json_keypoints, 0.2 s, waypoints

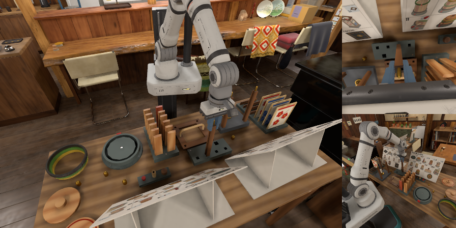R 601 152 215, 0 0 -100, 27 -96 0, 17. Base. Camera 1044 -35 693, -74 4 -67, 7 100 -2
{"arm": {"points": [600.4, 152.1, 335.2, 595.7, 170.2, 215.2, 605.9, 134.3, 215.2]}, "base": [0.0, 0.0, 0.000]}

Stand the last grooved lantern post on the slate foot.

{"arm": {"points": [599.7, 151.7, 353.9, 597.4, 161.5, 233.9, 602.9, 142.2, 233.9]}, "base": [0.1, 0.0, 0.000]}
